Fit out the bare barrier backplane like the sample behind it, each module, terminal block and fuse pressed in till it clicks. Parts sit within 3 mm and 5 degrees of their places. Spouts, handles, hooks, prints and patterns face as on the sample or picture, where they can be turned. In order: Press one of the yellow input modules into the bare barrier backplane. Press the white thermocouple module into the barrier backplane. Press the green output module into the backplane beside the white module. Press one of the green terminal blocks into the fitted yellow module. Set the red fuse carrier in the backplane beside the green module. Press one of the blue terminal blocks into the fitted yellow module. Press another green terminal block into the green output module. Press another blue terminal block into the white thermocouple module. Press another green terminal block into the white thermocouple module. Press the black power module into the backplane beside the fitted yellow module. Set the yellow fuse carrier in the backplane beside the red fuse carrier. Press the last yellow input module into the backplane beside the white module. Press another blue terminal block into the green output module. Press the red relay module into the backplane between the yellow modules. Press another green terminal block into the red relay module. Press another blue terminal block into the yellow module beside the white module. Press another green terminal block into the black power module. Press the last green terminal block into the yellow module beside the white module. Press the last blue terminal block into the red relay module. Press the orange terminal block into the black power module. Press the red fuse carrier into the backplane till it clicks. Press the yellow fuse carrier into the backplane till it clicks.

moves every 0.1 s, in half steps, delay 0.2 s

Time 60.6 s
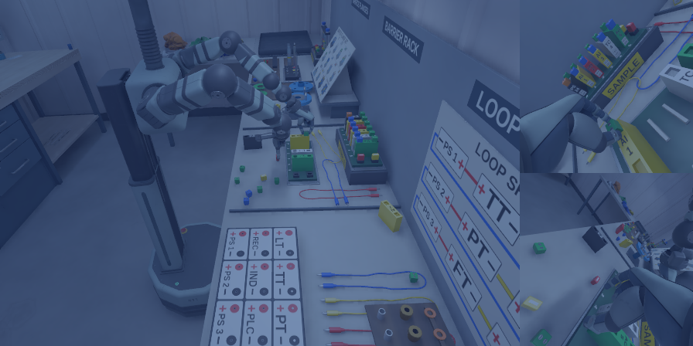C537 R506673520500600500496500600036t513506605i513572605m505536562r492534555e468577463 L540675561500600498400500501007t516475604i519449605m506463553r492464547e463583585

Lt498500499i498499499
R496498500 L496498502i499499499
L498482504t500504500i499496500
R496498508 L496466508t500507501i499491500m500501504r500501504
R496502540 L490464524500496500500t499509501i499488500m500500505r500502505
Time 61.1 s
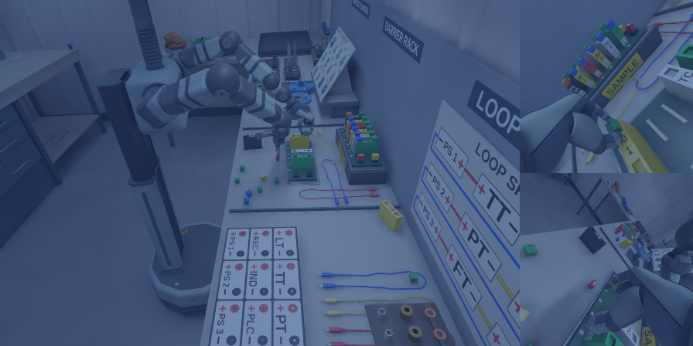C537 R506673523500600500496500600036t513506605i513572605m505536562r492534555e468577464 L540675561500600498400500501011t513478604i513446605m506463553r492464547e463582585

R496506574 L480474544502490500500t499510500i500488500m500500505r500502506
R496514588 L474484570502486500500t499509500i500491500m500500505r500501505
R496522582 L468492590500482500500t500506500m499500505
R496528554 L462496600500478500500
R498528526 L460498604500478500500m500500502
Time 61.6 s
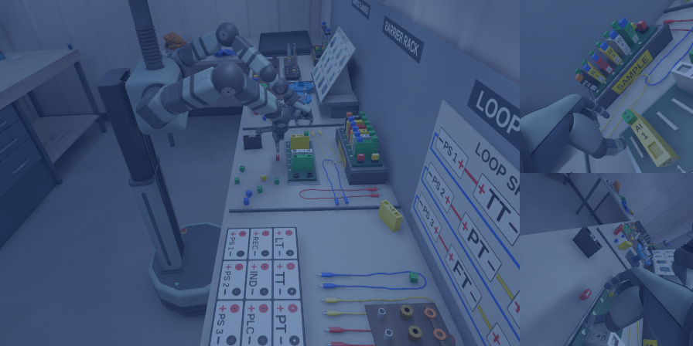C537 R506675535500600500496500600036t513506605i513572605m505536562r492534555e472579473 L536668569500600499400500495029t512489604i513432605m506463558r492467553e460575589

R498518508500500500500 L458500604500478500500
L458502602502478500500
L460502604502478500500
L460502604500478500500
R496500500 L460502604500478500500
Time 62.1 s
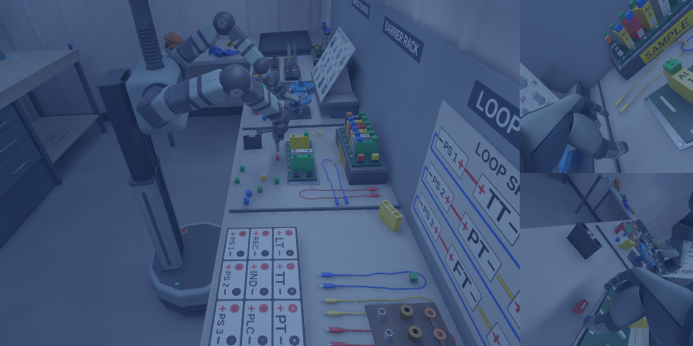C537 R506680543500600500496500600036t513506605i513572605m505536562r492534555e475583479 L525668599501600499404500473033t513492604i512430605m505463562r492466555e456567606

L460504604502478500500
L460502604502478500500
L460502604500476500500
L460502604500476500500
L460502604502478500500
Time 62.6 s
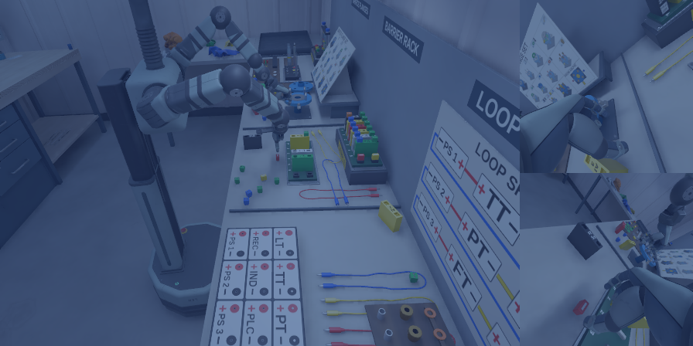C537 R505680543500600500496500600036t513506605i513572605m505536562r492534555e475583479 L515670627501600499411500454033t513492604i512430605m505463562r492466555e450565621

L460502604502478502500
L460502602502478502500
L460500602502478500500
L460502602500478500500
L460506602500478500500e476520550
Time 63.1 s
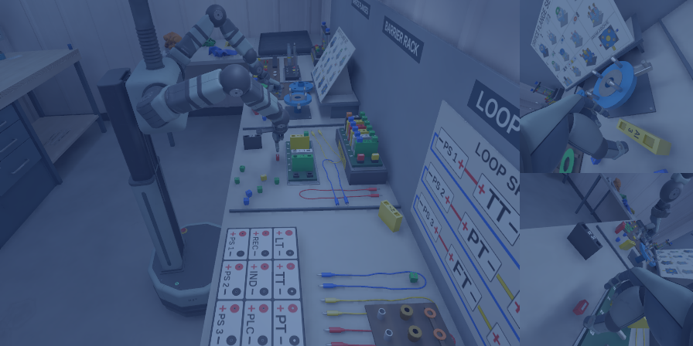C537 R505680543500600500496500600036t513506605i513572605m505536562r492534555e475583479 L505671653500600500422500438033t513492604i512430605m505463562r492466555e445565631

L460510602502478500500
L464518592502480500500
L470526574500484500500
L480532548500488500500
L488534524
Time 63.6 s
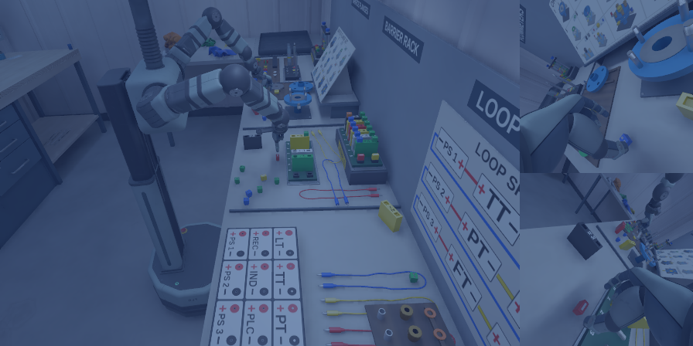C537 R505680543500600500496500600036t513506605i513572605m505536562r492534555e476583479 L494675682500600500437500422033t513492604i512430605m505463562r492466555e438572645

L496520506
hold
L498498496
hold
hold
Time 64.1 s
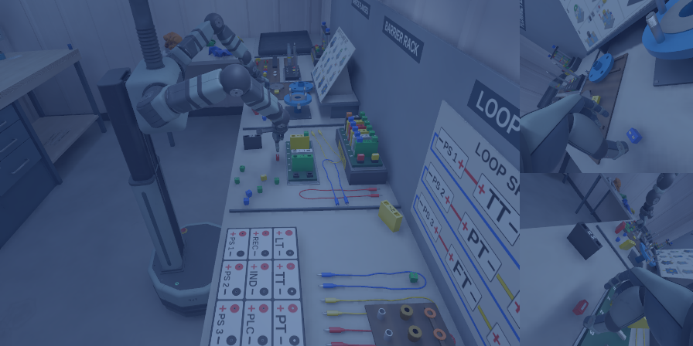C537 R506680543500600500496500600036t513506605i513572605m505536562r492534555e476583479 L493681687500600500440499420033t513492604i512430605m505463562r492466555e439576647

hold
R500500498 L498496496
R500500496 L500496494
hold
hold
hold
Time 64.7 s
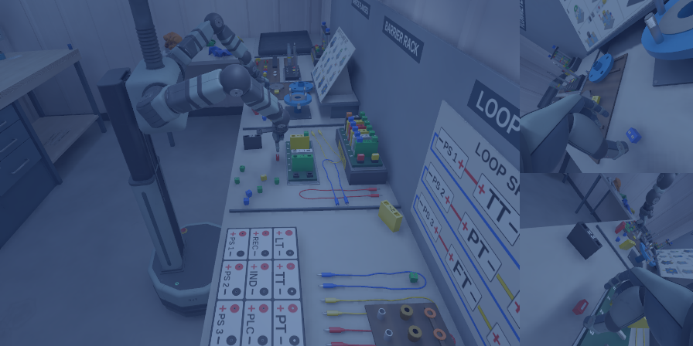C537 R506680543500600500496500600036t513506605i513572605m505536562r492534555e476583479 L493681686500600500440500420033t513492604i512430605m505463562r492466555e440576647

R498512498t500501500i500498500
R498526496t500505500i500494500
R498534494
R498534496t500504500i500495500
R498532498t500504500i500495500
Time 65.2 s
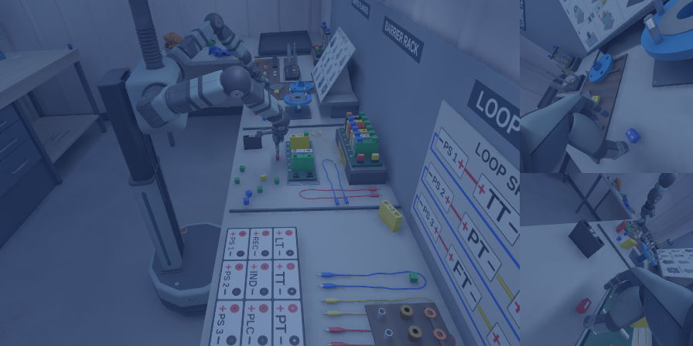C537 R506684543500600500496500600032t513508605i513569605m505536562r492534555e477587479 L493681686500600500440500420033t513492604i512430605m505463562r492466555e440576647

R498530498t500504500i500495500
R498524498t500504500i500495500
R498518498t500504500i500495500
R498510498t500504500i500495500
Rt500504500i500495500
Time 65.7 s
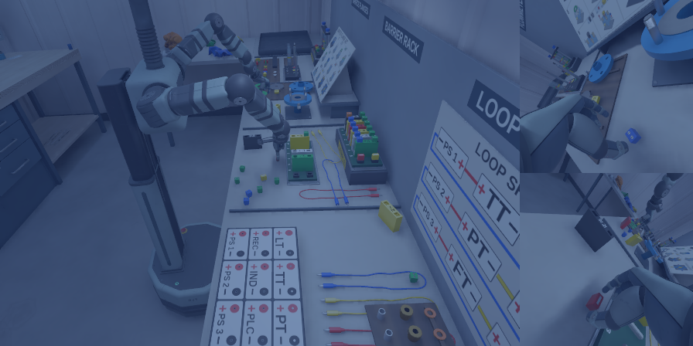C537 R506692542500600500496500600022t513514605i513561605m505536562r492534555e478592481 L493681686500600500440500420033t513492604i512430605m505463562r492466555e440576647

Rt500505500i500495500
Rt500505500i500495500
Rt499505500i500495500
Rt499505500i500495500
Rt500504499i500496499
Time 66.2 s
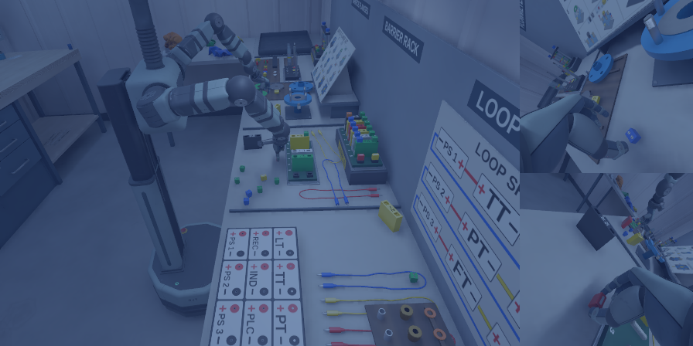C537 R506693542500600500496500600013t513520605i513555606m505536562r492534555e479593481 L493681686500600500440500420033t513492604i512430605m505463562r492466555e440576647

Rt501509498i501491497m500500498r500500498
Rt502514496i503486495m500500497
R498496496t502514496r500500497
R498478496t501516495i502485495m500500497
R498454498t501515496m500500497r500500498e492474488
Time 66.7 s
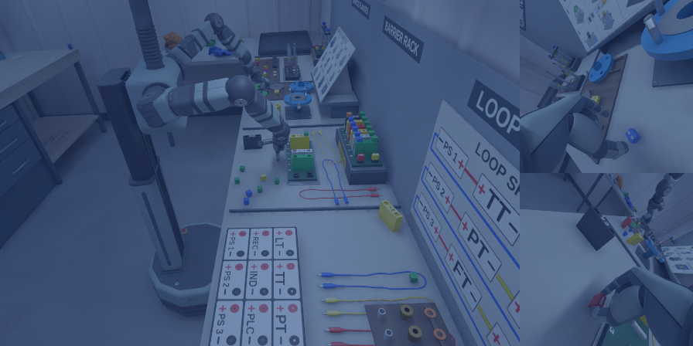C537 R506693542500600500496500600011t513521605i513553605m505536560r492534553e478592481 L493681686500600500440500420033t513492604i512430605m505463562r492466555e440576647

R498428496500504500500r500500498
R500412490500510500500m500500497r500500498
R504410482500520500500
R508422478500528500500m500500498r500500498
R512444472500534500500
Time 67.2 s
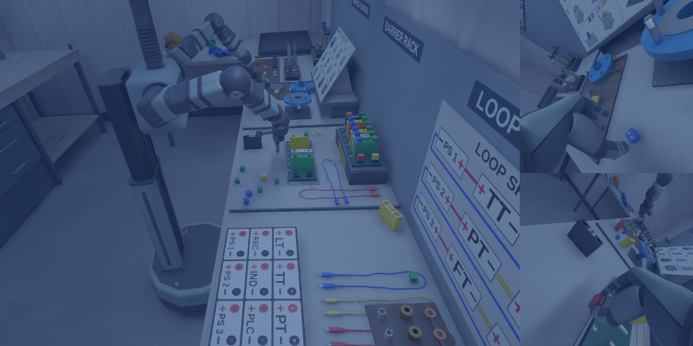C537 R506677541500600500502500600010t513522604i513553605m506537556r492534550e473579475 L493681686500600500440500420033t513492604i512430605m505463562r492466555e440576647

R512466470500536500500m500501498r500501498
R512484468500536500500 L498498498
R514492468500536500500
R514498470500538500500
R512498470500538500500r500501499
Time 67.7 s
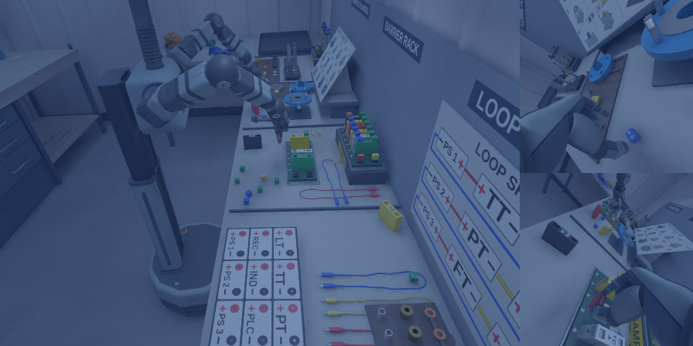C537 R510666534500600500533500594011t513522604i513553605m506537553r492535548e467573467 L493681686500600500440500420033t513492604i512430605m505463562r492466555e440576647

R512498470500538498500
R510500470500536498500e494502484
R512500470500536500500
R512498468500538500500
R512498468500538498500
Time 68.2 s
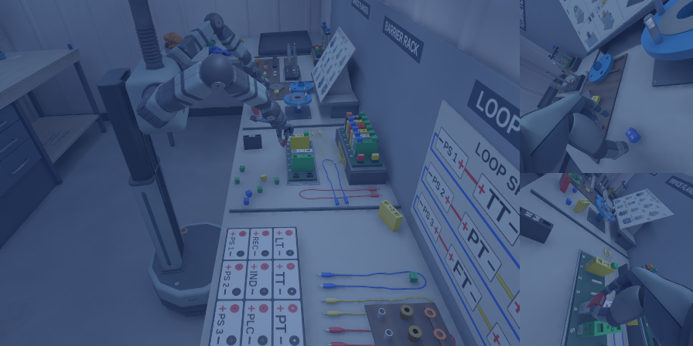C537 R513666526500600500564500577011t513522604i513553605m506538553r492536547e465572463 L493681686500600500440500420033t513492604i512430605m505463562r492466555e440576647

R512498470500536500500
R512498470500536500500
R512498470500538500500
R512500470500538500500
R512500472500536498500
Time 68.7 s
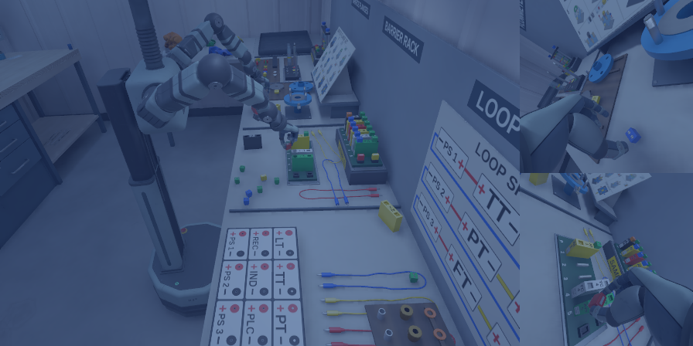C537 R517666518500600500586500550011t513522604i513553605m506538553r492536547e464570463 L493681686500600500440500420033t513492604i512430605m505463562r492466555e440576647

R512500470500536498500
R512506470500538500500
R512518470500538500500
R512534472500534500500
R510552476500528500500
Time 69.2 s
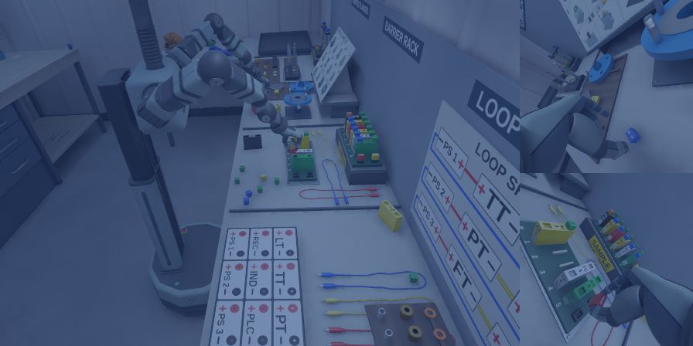C537 R521667511500600500598500521011t513522604i513553605m506538553r492536547e465569466 L493681686500600500440500420033t513492604i512430605m505463562r492466555e440576647

R506564482500520500500
R502560490500510498500e528548510
R498546496500504498500
R498524496
hold
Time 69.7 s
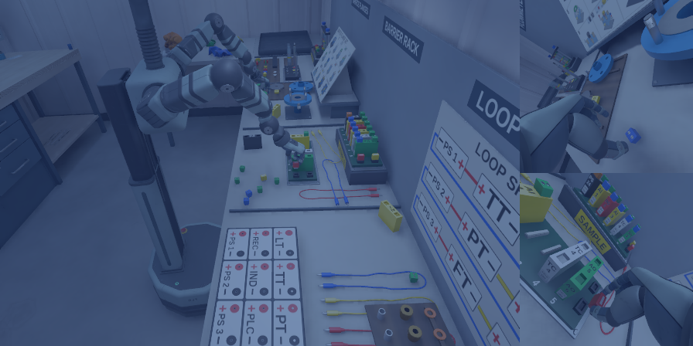C537 R523681506500600500600500498011t513522604i513553605m506538553r492536547e472580471 L493681686500600500440500420033t513492604i512430605m505463562r492466555e440576647

hold
hold
R498506500498500500500
R500512502498502500500
R500514502
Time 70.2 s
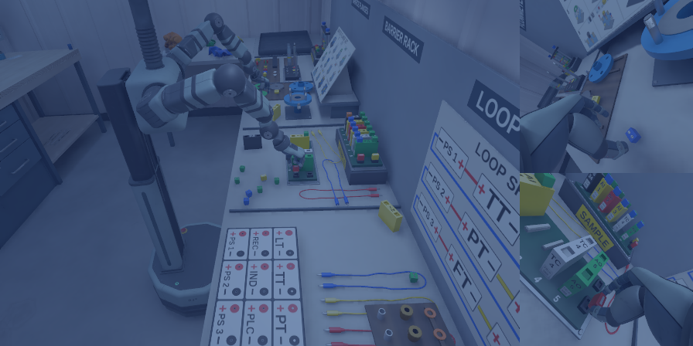C537 R523683506501600500600499498011t513522604i513553605m506538553r492536547e473581471 L492681686500600500440500420033t513492604i512430605m505463562r492466555e440576647

R498512500
R496508498
hold
hold
hold
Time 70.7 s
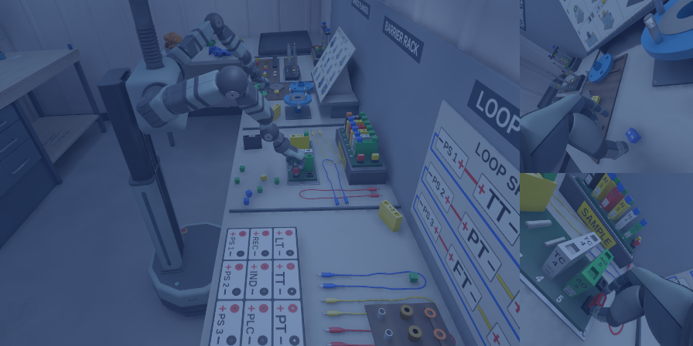C537 R524686507501600499600499497011t513522604i513553605m506538553r492536547e474582473 L493681686500600500440500420033t513492604i512430605m505463562r492466555e440576647

R496508496504500500500t503524492i504477490r500500501
R496512496508502500500t505536483i507467481
R494514494508502500500t505537482i507465479
R494518496t505537482r499501500
R494520496i507465479
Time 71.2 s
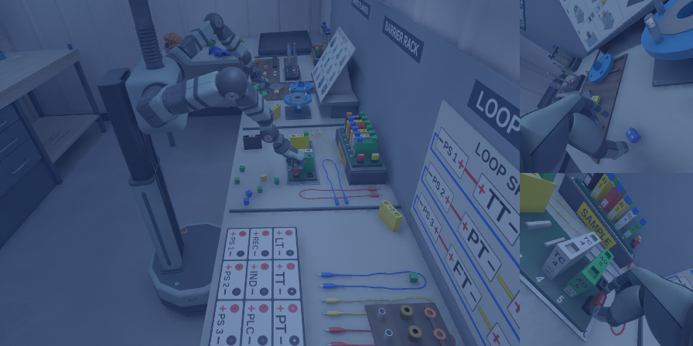C537 R524687507501600503600499496010t513523604i514552605m506538553r492536548e474584471 L492681686500600500440500420033t513492604i512430605m505463562r492466555e440576647

R494522496500498504500r500500499
hold
hold
R494516494
R496510494498500502500
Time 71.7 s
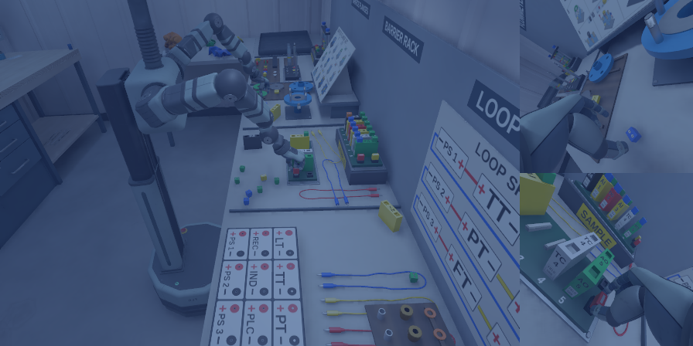C537 R524687507502600504600499497009t513523604i513552605m506538553r492536547e474584470 L492681686500600500440500420033t513492604i512430605m505463562r492466555e440576647

R496508494
R496504494
R496504494500500500500
hold
hold
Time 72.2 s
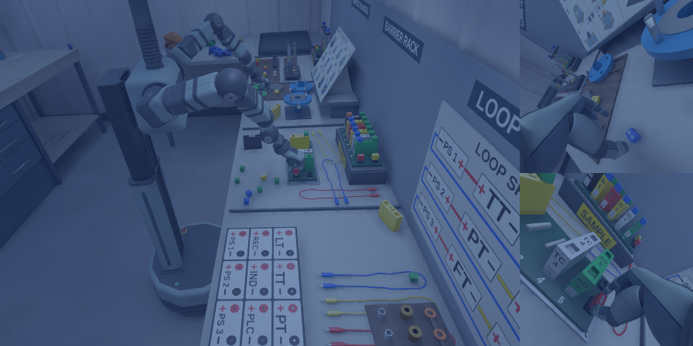C537 R524687507501600503600499497010t513523604i513552605m506538553r492536547e474584471 L493681686500600500440500420033t513492604i512430605m505463562r492466555e440576647

hold
R496502498t502520493i504481492
R496500498t501500500i500499500
Rt500499500i499500500
R498500502i497500500
Rt499500500i499500500
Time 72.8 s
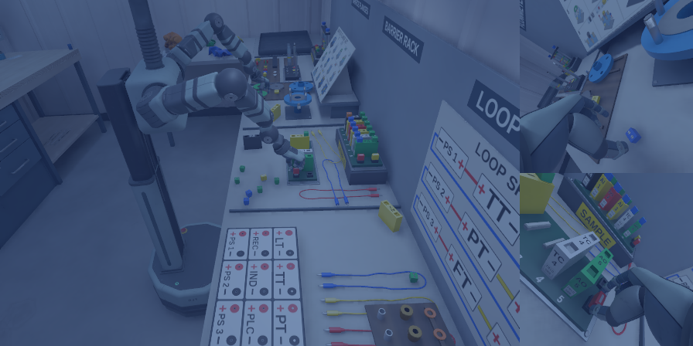C537 R524687506501600503600499497012t514521605i515554606m506538553r492536547e473583470 L493681686500600500440500420033t513492604i512430605m505463562r492466555e440576647

Rt499499500
Rt500496499i499504499
Rt500494499i499508499m500499504r500499504
Rt500496500i499509499m500499506
R498498498t500499500i500504500m500499506r500499504
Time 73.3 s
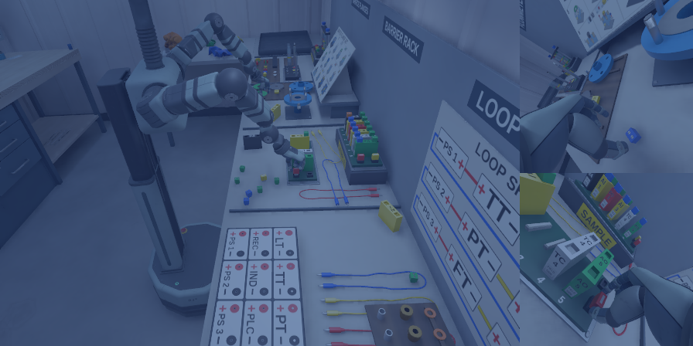C537 R523687507501600503600499497016t513518604i513557605m506537553r492536547e474583471 L493681686500600500440500420033t513492604i512430605m505463562r492466555e440576647

R498494498t500499501i500502501m500500505r500499505 L498500498t500498500i500502500
R498480498t500496500i500504500m500500504 L496510496500498500500t500495500i500505500
R496464498t500492500i500507500r500499503 L496524494t500495500i500505500
R484456494500498500500r500500502 L494534494502498498500t500495500i500505500
R468456490t500496500i500504500 L494540494502498498500t500496500i500505500
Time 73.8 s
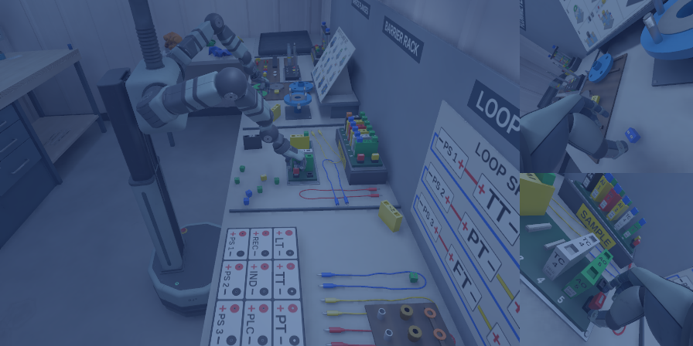C537 R523684507501600503600499497025t513513604i512565605m506536562r492534554e472580470 L492682686500600500440499420029t513489604i512433605m505463562r492466555e441577647

R446466484498496500500 L496538494500498500500t500496500i500505500
R430482480496494502500 L498532498t500496500i500505500
R428498478496494502500 L498524498t500496500i500505500
R436510482498494502500e490502476 L498518498t500496500i500505500
R458520488e500516484 Lt500496500i500505500
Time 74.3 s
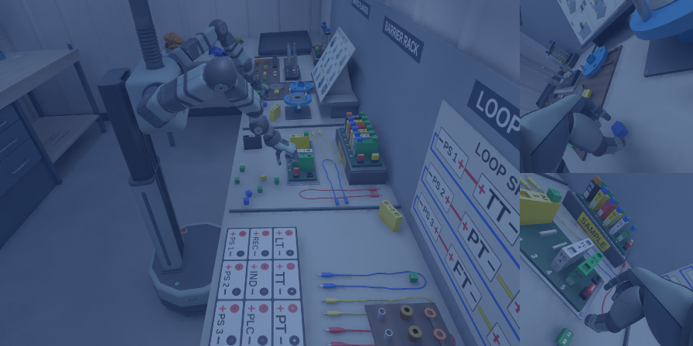C537 R511676504500600501600500501033t512508604i512570605m506536562r492534556e466573464 L492692686500600500442500419019t513483605i513440605m506463562r492466555e444585647

R478524492498498500500e508520496 Lt499496500i500505500
R490516496 Lt499496500i500505500
R496506498 Lt500495500i501505500
Lt500495500i500505500
Lt500497499i500503499
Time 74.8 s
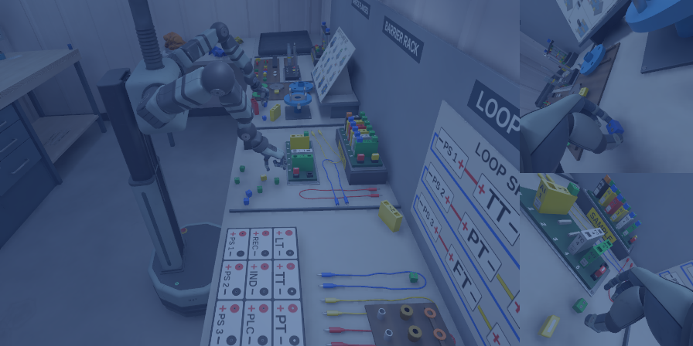C537 R503681501500600500600500503033t512508604i512570605m506536562r492534556e466575462 L492694685500600500442500419010t512478605i513447606m506463562r492466555e444586647

Lt501492498i501508497m500500499r500500499
L498500498t501487496i502513495m500500497r500500497
Lt501486496i502514495
L498494498t501485495m500500497
L498474498t501486496m500500497r500500498
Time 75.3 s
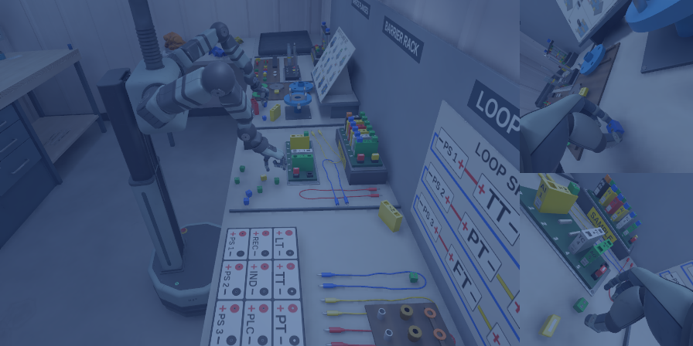C537 R503681501500600500600500503033t512508604i512570605m506536562r492534556e466576462 L492694685500600500442500419008t512476604i513449605m506463560r492466553e445586647

L498450496r500500498
L502424486500502500500i502514495m500500497r500500498
L504408474500506500500
L510408452502510500500m500500498r500499498
L516422430502514500500m500500498
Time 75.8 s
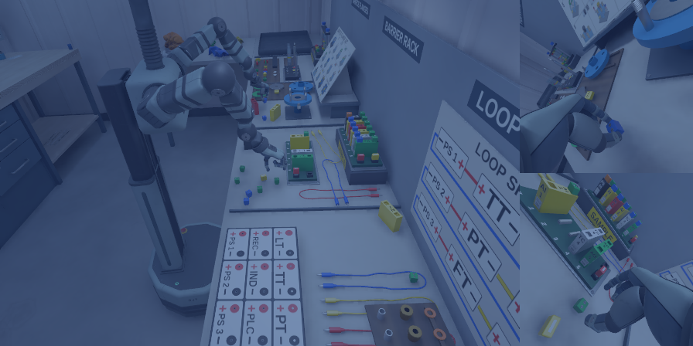C537 R503681501500600500600500503033t512508604i512570605m506536562r492534556e466576462 L492685684500600500441500419008t512476604i513449605m506463557r492466550e442578646

L522444412500520500500
L524464400500522502500t502486496m500500498r500499498
L526484394500524502500
L528494390498524500500
L528500390498524500500
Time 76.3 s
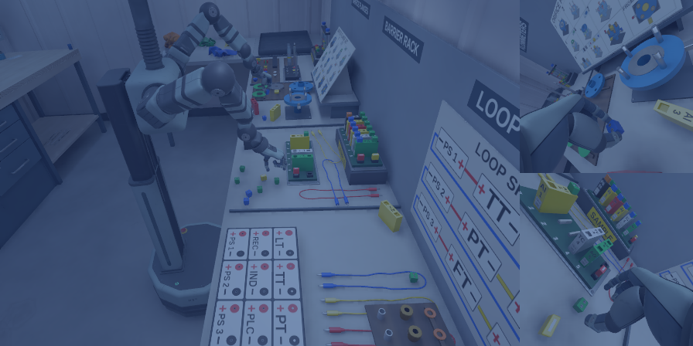C537 R503681501500600500600500503033t512508604i512570605m506536562r492534556e466576462 L498667662500600501428501430008t512476604i513449605m506463554r492465548e439562634

L528500392500524500500
L526500392500524500500
L526502390498524500500
L526500392498524500500e528506454
L528500392500524500500e526506452
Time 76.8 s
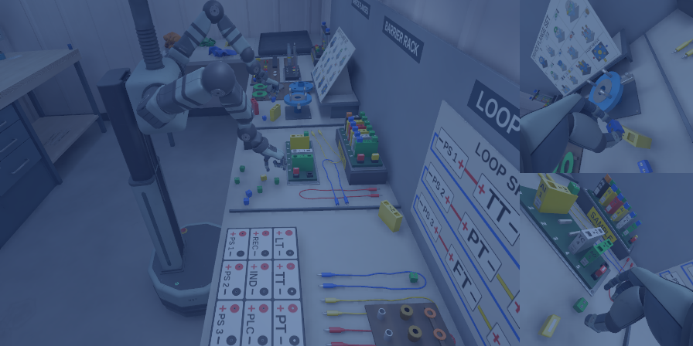C537 R503681501500600500600500503033t512508604i512570605m506536562r492534556e466576462 L505666636500600501416500446008t513476604i513449605m506463553r492465547e445560623

L528500394500524500500
L526500392500524500500
L526500392498524500500
L526500394498524500500
L526500394500524500500
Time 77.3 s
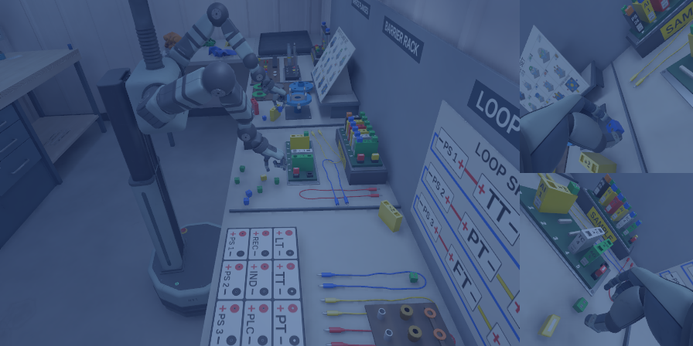C537 R503681501500600500600500503033t512508604i512570605m506536562r492534556e466575462 L514667604500600501405500469008t513476604i513449605m506463553r492465547e452562606

L524500394500524500500
L526500394500524498500
L526504398498522498500
L522506410498520500500
L516508428500516500500
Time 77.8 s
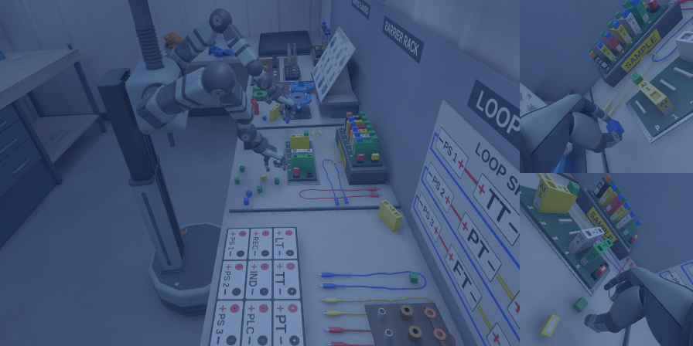C537 R503681501500600500600500503033t512508604i512570605m506536562r492534556e466575462 L521667578500600501401500488008t513476604i513449605m506463553r492465547e455565594

L510512454500512500500
L504516476
L500510492
L498504500
hold
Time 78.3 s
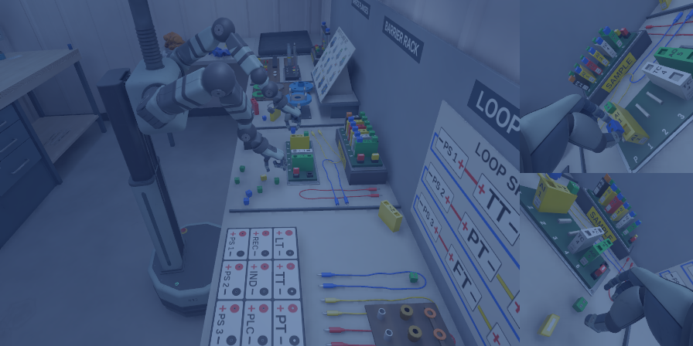C537 R503681501500600500600500503033t512508604i512570605m506536562r492534556e466575462 L526670561500600501400500501008t513476604i513449605m506463553r492465547e458571585

hold
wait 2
R498498504 L498498504
L498498506
R496498504
hold
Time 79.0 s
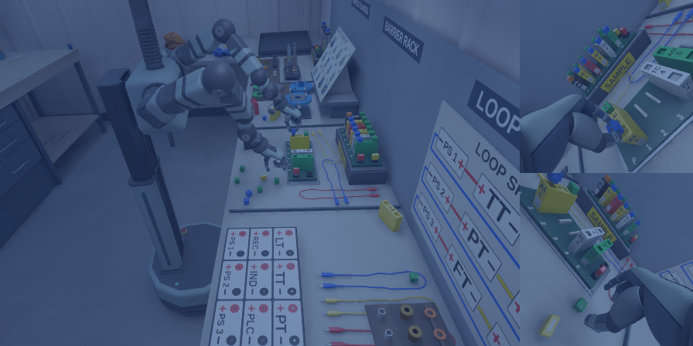C537 R503681501500600500600500503033t512508604i512570605m506536562r492534556e467575462 L526671561500600500400500501008t513476604i513449605m506463553r492465547e458572585

hold
L496500496504502496500e504508498
L496502492506502494500e504510492
L496502494504500496500e504510492
L498500498502500498500
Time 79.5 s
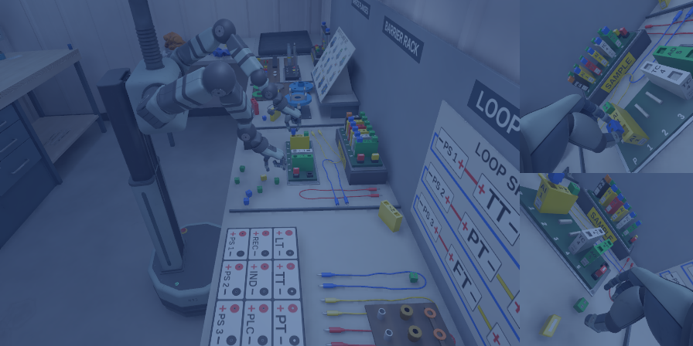C537 R503681501500600500600500503033t512508604i512570605m506536562r492534556e467575462 L526671561502600502400502502008t513476604i513449605m506463553r492465547e458572585

R498498502
hold
hold
L496500502
L496504502e508510510
L498508502e512516516
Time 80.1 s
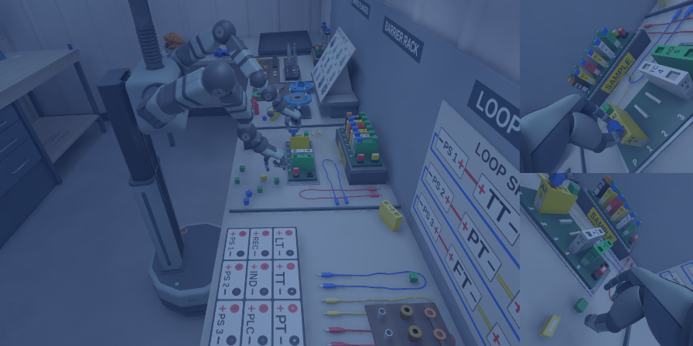C537 R503681501500600500600500503033t512508604i512570605m506536562r492534556e467575462 L526671560503600504400503502008t513476604i513449605m506463553r492465547e459573584

L498512504e512518514
Le508512506
L498502502
hold
hold
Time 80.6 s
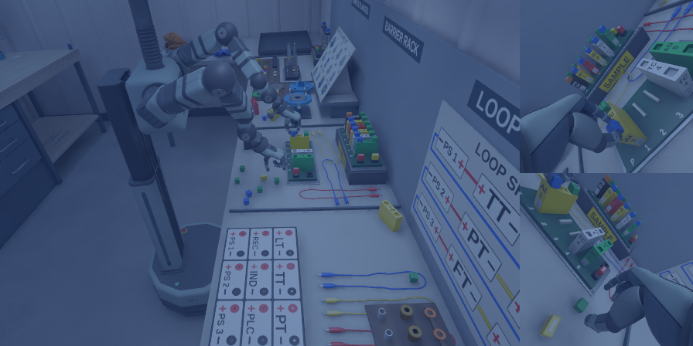C537 R503681501500600500600500503033t512508604i512570605m506536562r492534556e467575462 L526673561503600504400503502008t513476604i513449605m506463553r492465547e460575587

L496506502t501482494i503517493m500499500r500499500
L496514504498500500500t503471488i506528486r500499501
L494518504498500502500t504464482i507534480
L492522506496500504500t504464481i507534479
L492530506496500506500r500500499
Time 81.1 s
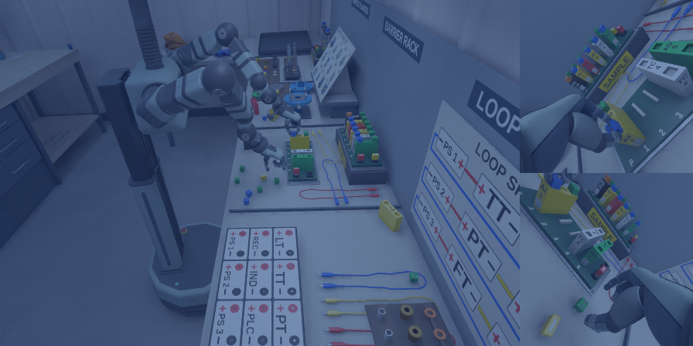C537 R503681501500600500600500503033t512508604i512570605m506536562r492534556e467575462 L526674561503600503400503502007t513475604i513450605m506462553r492464548e461576587

L490534508496500506500
L490534506t505465482i507534479
L492530504
L494520504
L496510502500502502500
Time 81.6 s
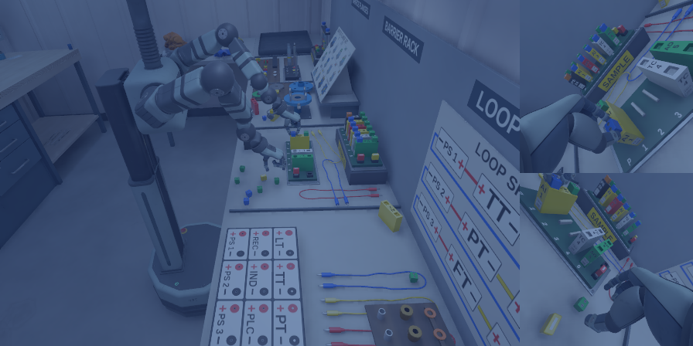C537 R503681501500600500600500503033t512508604i512570605m506536562r492534556e467576462 L526675561503600500400503501006t512475604i513449605m506462553r492464547e462577589

L498504502
L498498502500500500500
L498498502
L498498500
hold
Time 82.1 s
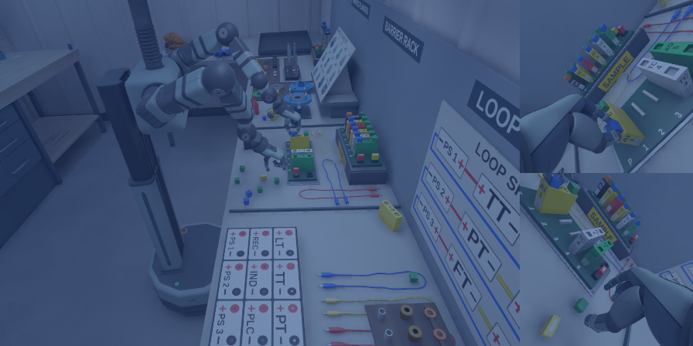C537 R503681501500600500600500503033t512508604i512570605m506536562r492534556e467575462 L526675561502600500400502502007t513475604i513450605m506462553r492464547e461576589

hold
R498512502t500505500i500496500 L500500502t502480493i503519492
R498528502500502500500t500506500i500495500 Lt499500500i500501500
R498534502t500506500i500495500 Lt500501500i499499500
R500536504t500505500i500495500
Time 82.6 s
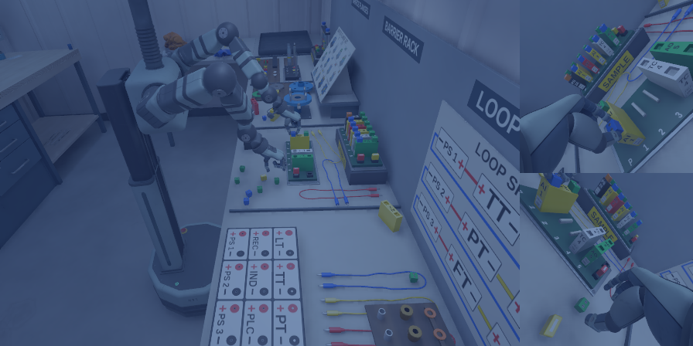C537 R503684501500600500600500503028t513511604i512567605m506536562r492534556e468577463 L526674561502600500400502501008t513476604i516449605m506462553r492464547e461575589

R500534502t500504500i500495500 Lt500499499i499499499
R496532502t500504500i500495500 L496498502t500499500i500499500
R496526500t500504500i500495500 L496482502t500503499i500495500
R498518502t500504500i500495500 L496468508t500506500i500491501m500499503r500501504
R498508502t500504500i500495500 L492462526500498498500t500509500i499489500m500502506r500503505
